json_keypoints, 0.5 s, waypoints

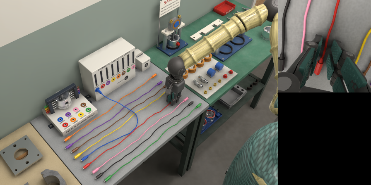R 606 -212 20, 0 -1 -100, 99 -15 0, 20. Camera 131 654 1174, 41 -52 -75, -78 -63 0
{"arm": {"points": [606.5, -210.5, 140.4, 586.6, -208.8, 20.4, 626.1, -214.7, 20.4]}}

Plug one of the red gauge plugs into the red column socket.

{"arm": {"points": [605.9, -210.2, 136.1, 591.3, -209.0, 16.0, 620.9, -213.6, 16.1]}}
